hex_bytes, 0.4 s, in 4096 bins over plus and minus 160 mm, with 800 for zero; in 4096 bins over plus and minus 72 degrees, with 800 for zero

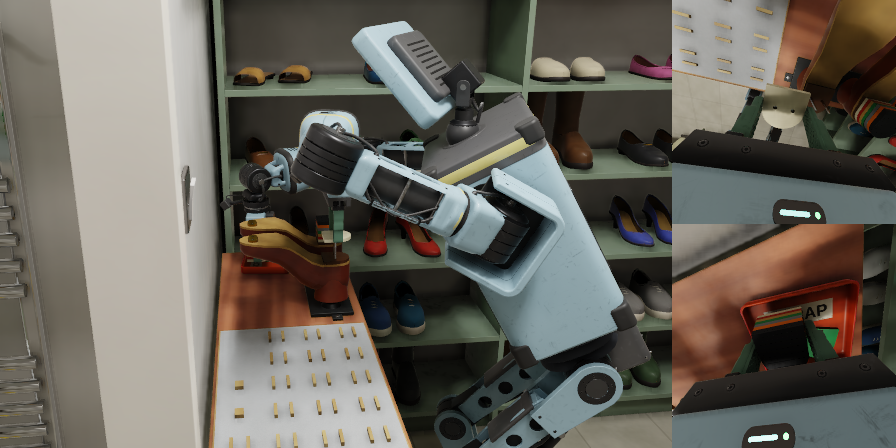R -206 681 1713, 1 100 1, -2 -1 100, 57. L 1 505 1396, 0 100 0, -14 0 99, 57. Base. Camera 723, 0 33 94, 100 0 0

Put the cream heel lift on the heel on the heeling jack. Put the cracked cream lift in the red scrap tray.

7F480185D80080080E92F7F287C81A800800800930800800800
